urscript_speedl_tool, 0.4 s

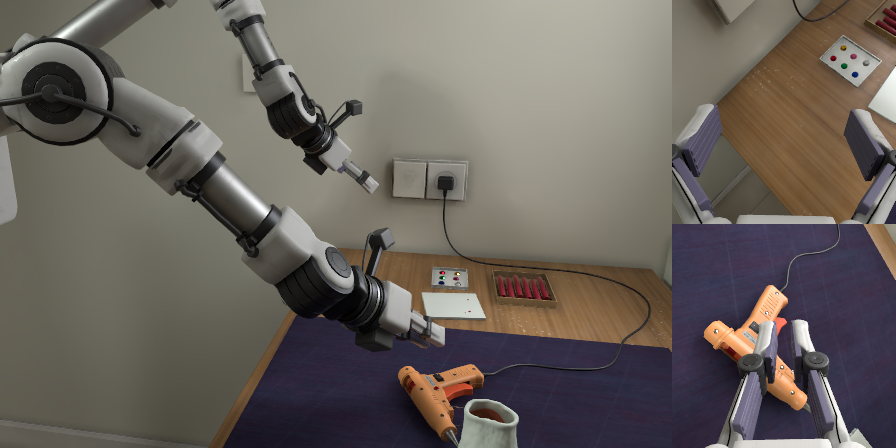R 125 379 702, 68 57 47, 73 -41 -55, 12. L 46 268 1144, 56 64 52, 53 19 -82, 96. Camera 492, 0 30 95, 100 0 0

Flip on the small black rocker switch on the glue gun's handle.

speedl(in_tool([0.027, -0.033, -0.112, 0.01, 0.00, -0.01]), a=5) # right
rq_move(13) # right
speedl(in_tool([0.000, -0.002, -0.001, 0.00, 0.00, 0.00]), a=5) # left
rq_move(1) # left
